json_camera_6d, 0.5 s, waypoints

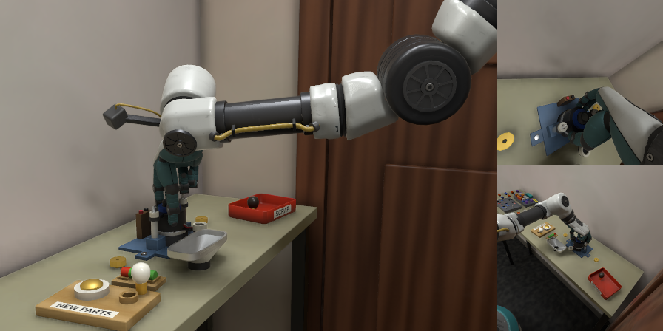R -132 78 837, 0 98 18, -32 -17 93, 46, tips 15 16 124, 24 77 125, 5 77 125, -10 41 57, -22 41 53. Base. Camera 284, 0 -98 -18
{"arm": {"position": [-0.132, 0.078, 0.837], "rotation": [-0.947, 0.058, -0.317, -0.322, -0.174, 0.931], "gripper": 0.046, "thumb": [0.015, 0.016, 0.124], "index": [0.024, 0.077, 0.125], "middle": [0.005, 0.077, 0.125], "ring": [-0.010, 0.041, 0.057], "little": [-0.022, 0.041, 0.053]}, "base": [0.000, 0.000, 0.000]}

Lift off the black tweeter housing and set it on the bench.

{"arm": {"position": [-0.132, 0.055, 0.832], "rotation": [-0.943, 0.056, -0.329, -0.334, -0.170, 0.927], "gripper": 0.031, "thumb": [0.017, 0.043, 0.118], "index": [0.022, 0.063, 0.123], "middle": [0.006, 0.064, 0.122], "ring": [-0.010, 0.042, 0.056], "little": [-0.021, 0.041, 0.052]}, "base": [0.000, 0.000, 0.000]}
